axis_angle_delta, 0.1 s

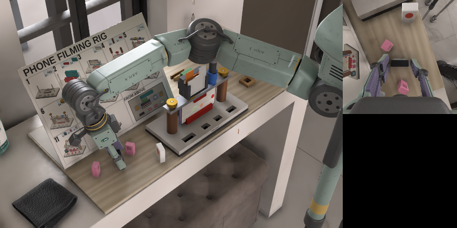R 547 476 53, -10 -27 -96, -94 34 0, 54. Base. Camera -235 953 1039, 56 -48 -68, -65 -76 0

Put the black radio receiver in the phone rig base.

gripper: 3.7
base: 0.0 0.0 0.0
